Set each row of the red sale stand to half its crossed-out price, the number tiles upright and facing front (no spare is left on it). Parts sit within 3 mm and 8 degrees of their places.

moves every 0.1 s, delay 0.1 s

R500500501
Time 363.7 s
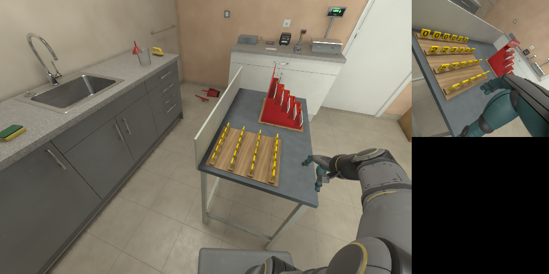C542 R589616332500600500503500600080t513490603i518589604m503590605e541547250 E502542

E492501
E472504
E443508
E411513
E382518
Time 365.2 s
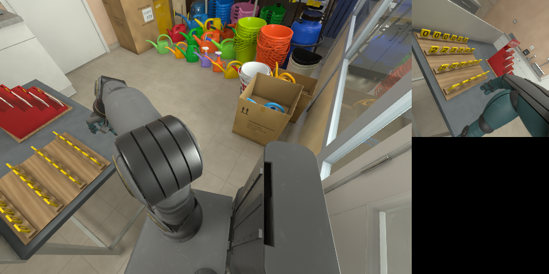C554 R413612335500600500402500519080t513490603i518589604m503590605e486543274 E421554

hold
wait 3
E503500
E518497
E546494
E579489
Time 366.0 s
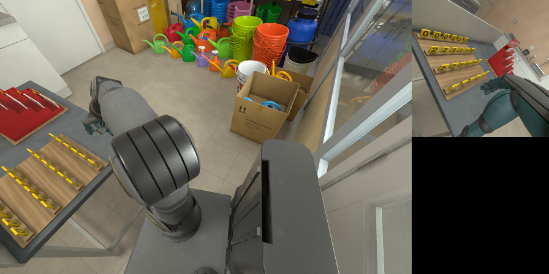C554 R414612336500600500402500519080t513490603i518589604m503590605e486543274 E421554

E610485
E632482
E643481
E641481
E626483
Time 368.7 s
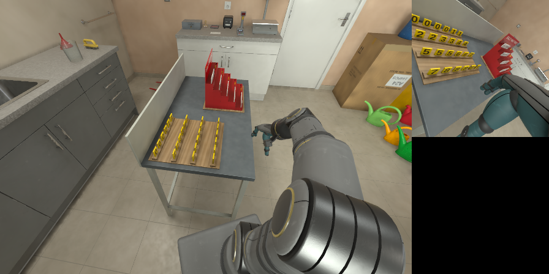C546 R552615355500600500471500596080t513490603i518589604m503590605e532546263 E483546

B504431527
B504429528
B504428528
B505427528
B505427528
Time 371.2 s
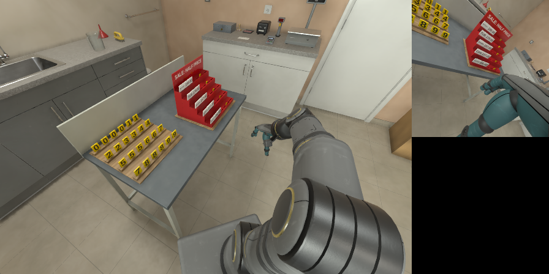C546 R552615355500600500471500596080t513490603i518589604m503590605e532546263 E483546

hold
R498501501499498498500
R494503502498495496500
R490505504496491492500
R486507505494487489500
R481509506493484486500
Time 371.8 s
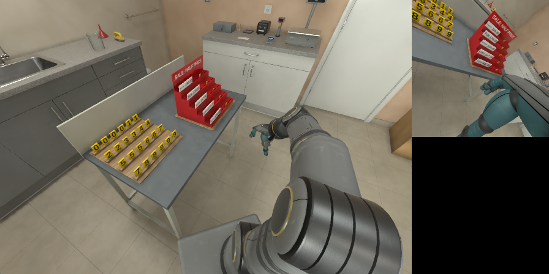C546 R550615356504600498466503594080t513490603i518589604m503590605e532546264 E483546

R477510507492480483500
R473511509492476480500e494499516
R469511511492472478500e493500518
R465510512493469476500e494500519
R460509514494466474500e495501520
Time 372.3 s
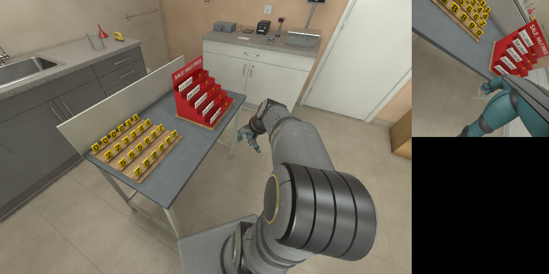C546 R541620358532594493443526578080t513490603i518589604m503590605e530545270 E483546

R454506516496463473500
R448503518499461474500
R439498519502459475500
R431494519505458476500e498503522
R423490518509460480500e500504524
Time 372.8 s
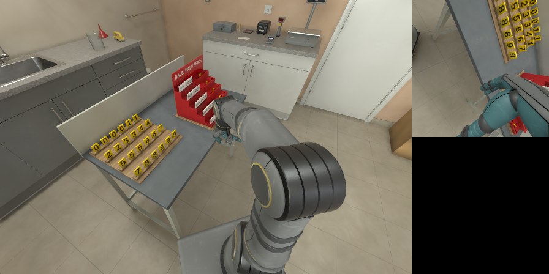C546 R521621366565574517426556538080t513490603i518589604m503590605e528546279 E483546

R418491514512468489500e505506527
R416496508512482503500e509508532
R425505501509500516500e513511536
R441513496505515526500e516514536
R457517493500525531500e519516534
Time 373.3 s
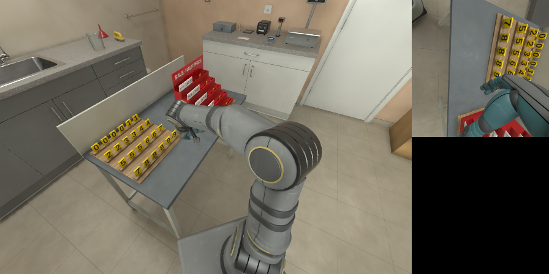C546 R487619372560561551423561518080t513490603i518589604m503590605e531549292 E483546

R470518492496530532500e522517531
R479516492494532532500e525518528
R486513492494532530500e527519525
R493508493494532528500e530520521
R499501495495531525500e532521518
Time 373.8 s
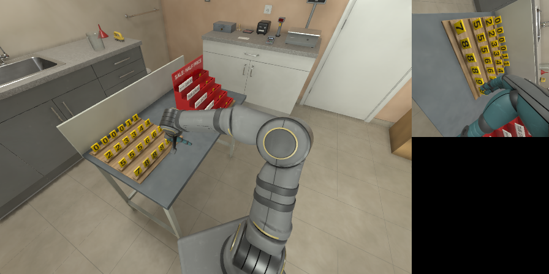C546 R473627367543587526418525552080t513490603i518589604m503590605e540556305 E483546

R504495499497530524500e533521513
R508488502500528522500e534521509
R512484504502526521500e533520505
R514480506504524519500e531519502
R515478507505521517500e528516499
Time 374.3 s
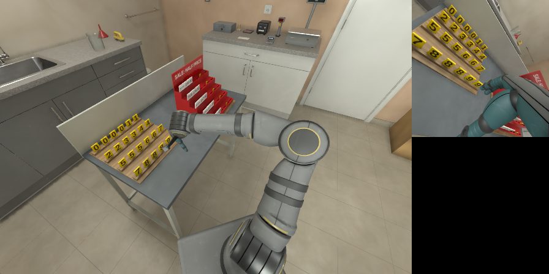C546 R473625366516598509444502583080t513490603i518589604m503590605e554565311 E483546

R514479507505518515500e523514497
R513482506504514512500e518511497
R510486504503510509500e513508497
R506491503502506506500e508505498
Re503502499
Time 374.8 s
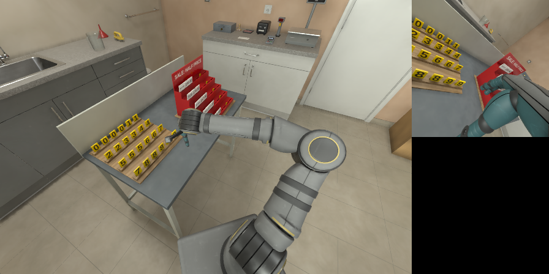C546 R478617369497599514468486594080t513490603i518589604m503590605e564571310 E483546

R501499501
hold
hold
hold
B503496504
B507490510
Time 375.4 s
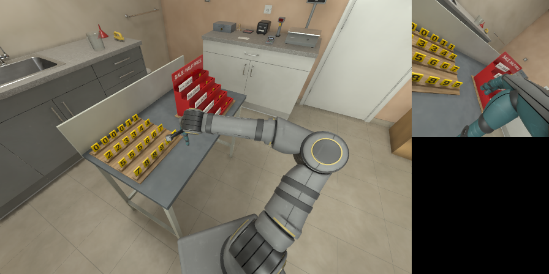C546 R479615369495599515471484594080t513490603i518589604m503590605e565572310 E483546

B512483517
B516477523
B521471530
B525466535
B529461540
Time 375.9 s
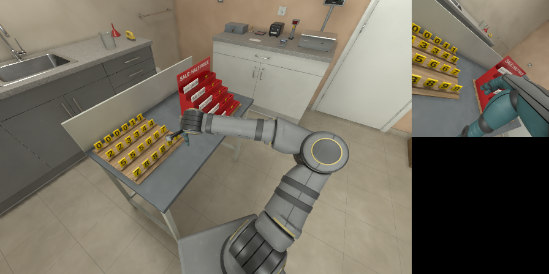C546 R479615369495599515471484594080t513490603i518589604m503590605e564572308 E483546

B533456545
B536452550
B539450553
B541447556
B543445558
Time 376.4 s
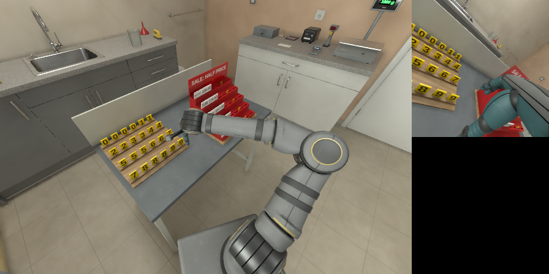C546 R479615369495599515471484594080t513490603i518589604m503590605e563572306 E483546

B543444559
B543444559
B543444559
B543444558
B541446556
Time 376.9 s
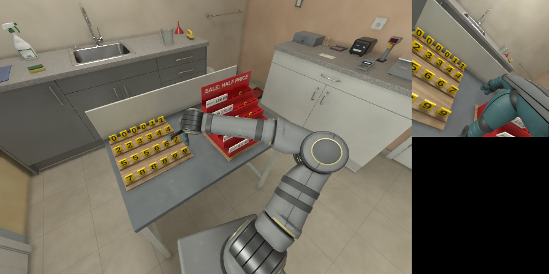C546 R479615369495599515471484594080t513490603i518589604m503590605e563572306 E483546

B539449553
B536453550
B533456546
B530460541
B526465536
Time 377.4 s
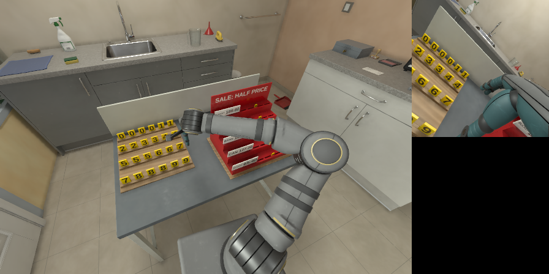C546 R479616369495599515471484594080t513490603i518589604m503590605e564572307 E483546

B522471530
B517477524
B512483518
B507489511
hold
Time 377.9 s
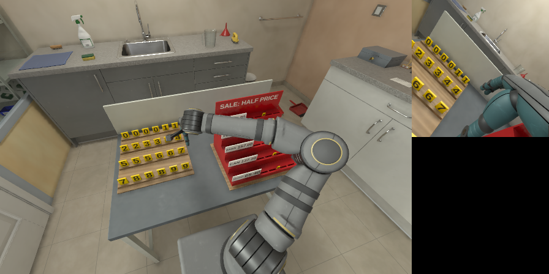C546 R479616369495599515471484594080t513490603i518589604m503590605e564572309 E483546

hold
hold
hold
hold
R493507506t500505501i500495501m500494500
R484514513t500511501i500489501m500489500
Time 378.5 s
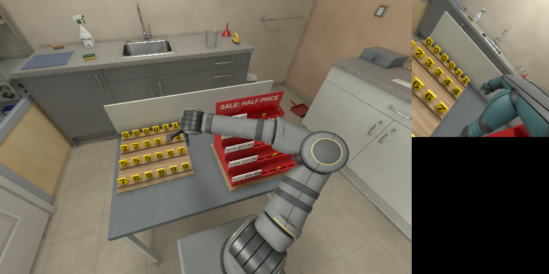C546 R479615369495599515471484594080t513490603i518589604m503590605e565572310 E483546

R474522520t500511501i500488501m500488500
R467528525t500512500i500489500m500488500
R462533529t500511500i500489500m500488500e461514532
R458536532t500511500i500489500m500488500e457521534
R456538533t500512500i500489500m500488500e454527533
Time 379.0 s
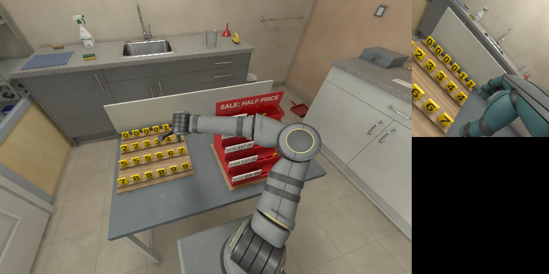C546 R468625378495599514471485594055t513505605i518572606m503573605e553573319 E483546

R455539533t500511500i500489500m500489500
R455540533t500509500i500494500m500495500
R455539533t500503500i500496500m500496500
R458537532m500499500
R461534530t501507498i500493498m500496499
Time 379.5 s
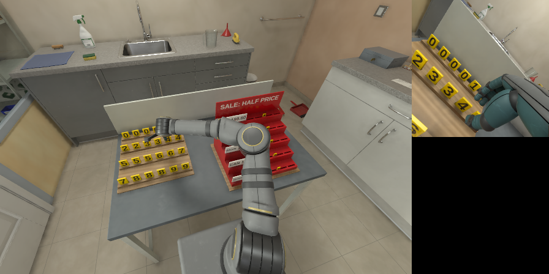C546 R449642392496599514471485595028t513519605i518559606m504560605e532586331 E483546

R467529525t500502500i500499500m500499500
R473523520
R484514512
R493507506i500501500
hold
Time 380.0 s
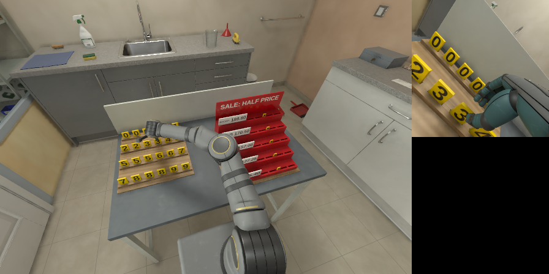C546 R435654402496599514471485594024t513521605i518557606m504558605e515598332 E483546

hold
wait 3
R501499500
R501498500
hold
hold
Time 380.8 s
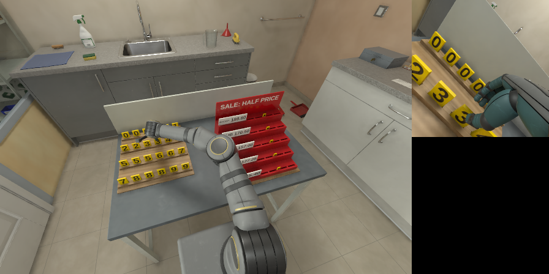C546 R434654402495599515471484594024t513521605i518557605m504558605e514599332 E483546

hold
R501505499500501500500t500504500i500497500m500497500e500507502
R501511499t500506500i500495500m500495500e500507501
R501515499t500506500i500495500m500495500e499507501
R501514500t500505500i500495500m500495500e498506501
R501510500t500505500i500495500m500495500e500506501
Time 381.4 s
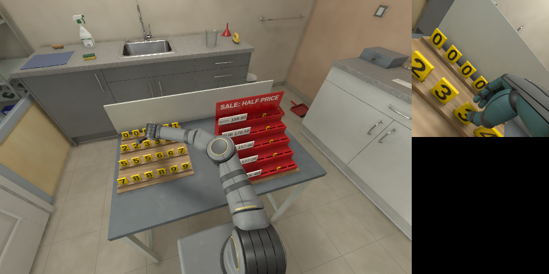C546 R434657402495599515472485595015t513525605i518553605m504554605e514600332 E483546

R501506500t500505500i500494500m500495500
Rt500505500i500494500m500495500
R500499500t500506500i500494500m500494500
R500496500t500501500i500497500m500494500
R500494500t500505498i500496498m500499499
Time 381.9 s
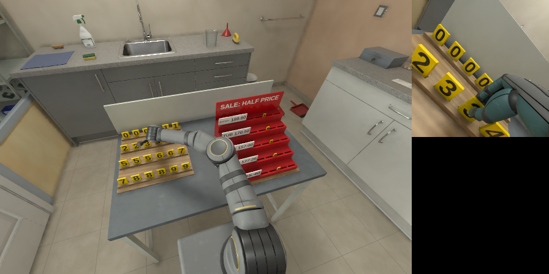C546 R434660402495599515472484595003t513531605i518547606m503547606e514602333 E483546

R501489500t500508497
R502484499
R509480495t500506498m500499499
R517479489
R528479484
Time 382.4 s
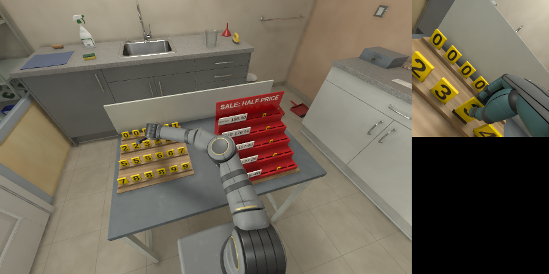C546 R435655401495599515472484595003t513531605i518546605m503547606e515599333 E483546

R537480479
R545481475499500499500e550473494
R550481472e554473489
R554482471e556474484
R557482470
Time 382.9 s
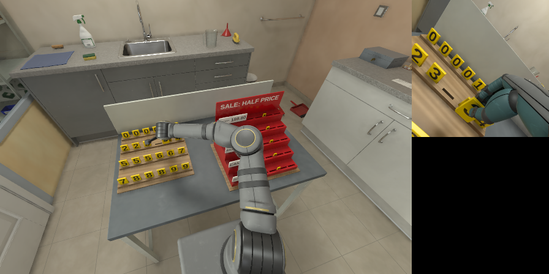C546 R451646392496599515472484595003t513531605i518546605m503547605e534587331 E483546

R560483469498500500500
R561484469
R562485469498500499500e554480460
R562485470e552485455
R562486471498500499500e551490450
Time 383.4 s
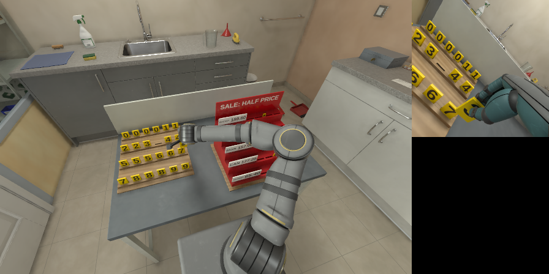C546 R476639379496599514471485595003t513531605i518546605m503547605e558576318 E483546

R562487472t501506498e548495445
R563488474e546502441
R564489475e543509438
R565490477498500500500e539516436
R566492478e533522435
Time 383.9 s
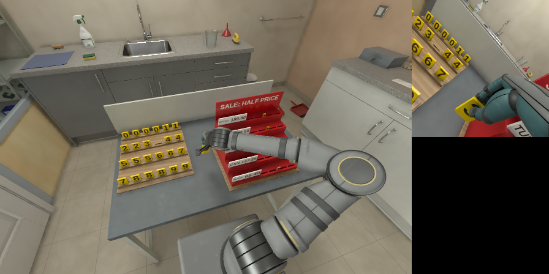C546 R503634367496599513471487595003t513531605i518546605m503547605e579575295 E483546

R567494481e526527436
R567496484499500499500e521531439
R567499488
R566503490
R564509493499500500500
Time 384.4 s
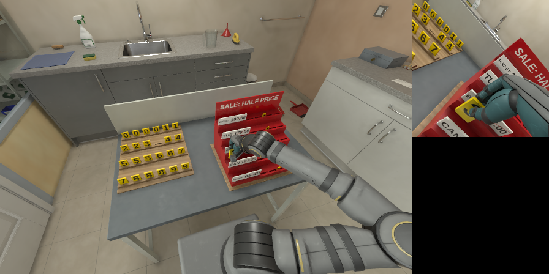C546 R532632359497599511471489595003t513531605i518546605m503547605e591586268 E483546

R561513494
R556518496498500500500e501526477
R550520497e501525482
R543523498e500521488
R535523497e499517490
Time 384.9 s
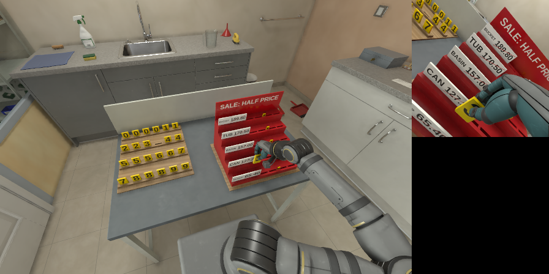C546 R558637357496599509471490595003t513531605i518546605m503547605e592599254 E483546

R523523496e499515490
R512522495500501499500
R505520497
R501516499
R500510500
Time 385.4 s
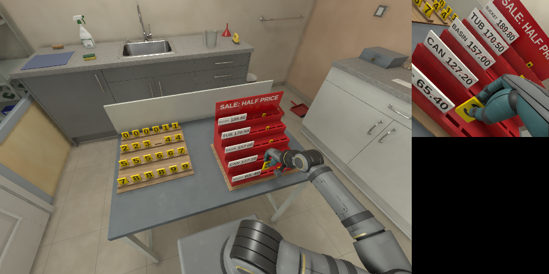C546 R568647355497600509472490595003t513531605i518546605m503547605e592605249 E483546

hold
hold
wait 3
R499500501
R499500502
hold
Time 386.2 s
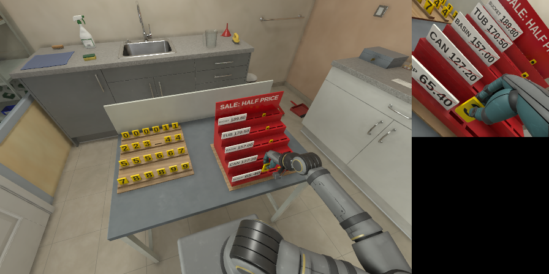C546 R568650355497600509472490595003t513531605i518546605m503547605e592606249 E483546

Rt502506499m500497499
R499500501
hold
hold
R500505499501498500500
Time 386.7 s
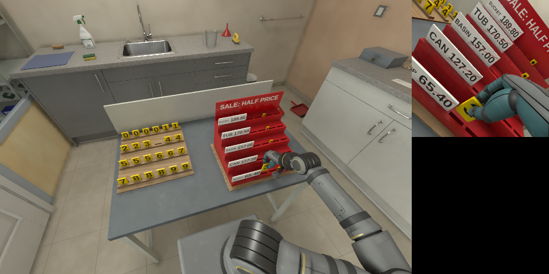C546 R568650355497600509472490595002t514531605i518546605m503546605e592606249 E483546

R501510497502497499500
R501512497
R500512499
R499512500
R499511500
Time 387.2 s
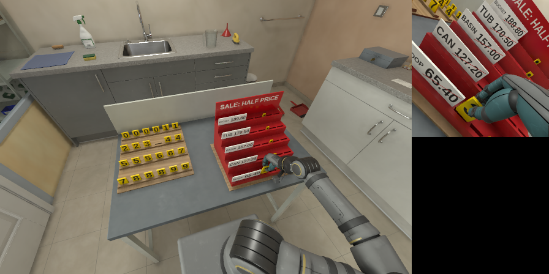C546 R568654354498599511469489594002t514531605i518546605m503546605e592608248 E483546

R499508500
R500504501e500504500
Re501506500
Rt500506498m500499499
hold
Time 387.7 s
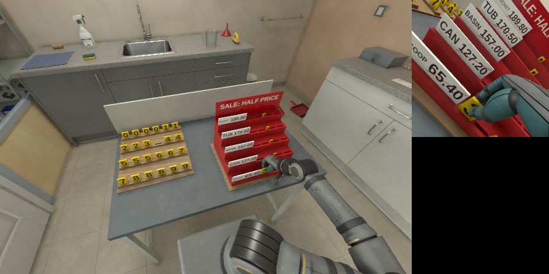C546 R568657354498599511469489594002t514531605i518546605m503546605e592610248 E483546

hold
Rt500505498i499497499
R500500501t500502500i500499500m500499500
Rt500499500i500501500m500501500
Rt500499500i500501500
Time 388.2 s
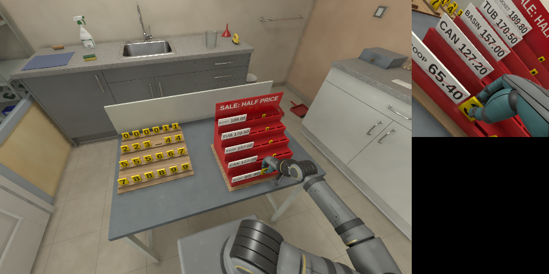C546 R568658354498599511469489594003t513531605i518547606m503547605e592611248 E483546

R499499500t500498500i500502500m500502500
R500498500t500497500i500503500m500503500
R500496499t500494500i500506500m500506500
R500493499
R500488500t500497499
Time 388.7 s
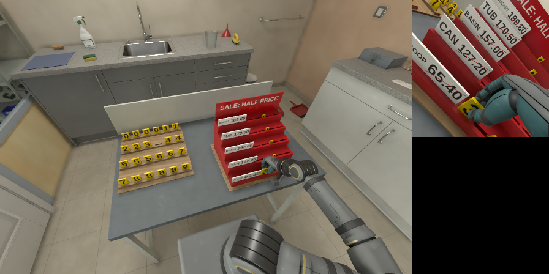C546 R568657354498599511469489594013t513526605i518551606m503551605e592611248 E483546

R498482501
R488476502
R476472503
R462470505e503482515
R452470507
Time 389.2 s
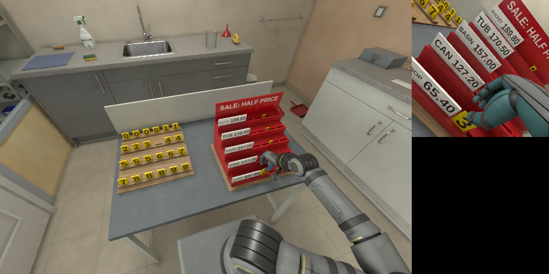C546 R563648354498599511469489595017t513524604i518554606m503554605e592606248 E483546

R443471509500500501500
R439474509
R435477509e501471541
R434481509501500501500e498471545
R432485507e493471550
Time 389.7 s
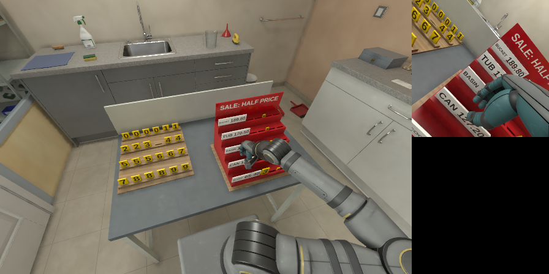C546 R538636357498599510469489595017t513524604i518554606m503554605e593595261 E483546

R432489506e487469553
R431494503e481469556
R430499500501500501500e475470556
R430503497e468472556
R431506495501501501500e462475555
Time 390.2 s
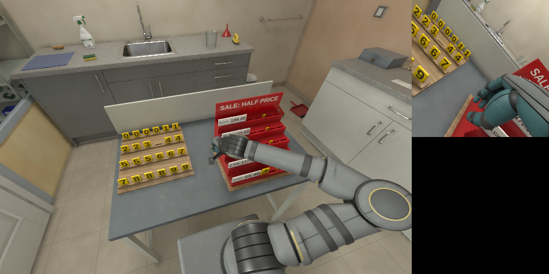C546 R508633359497599512470488595017t513524604i518554606m503554605e587581284 E483546

R432509493e455477554
R432511492e449480551
R432512490501500501500e443484547
R432513489e439489543
R433514489501500501500e436494538
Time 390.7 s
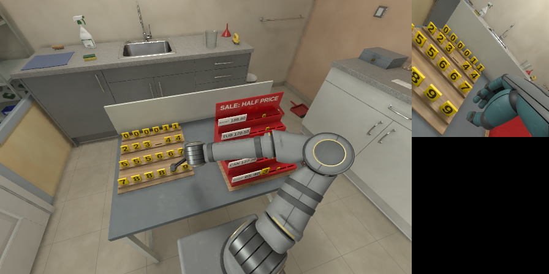C546 R479637355497599513471487595017t513524604i518554606m503554605e566571308 E483546

R433515488501500501500e434500534
R433515488e433507529
R433516487501500501500e433513525
R434516486e433518519
R434516486e434521514
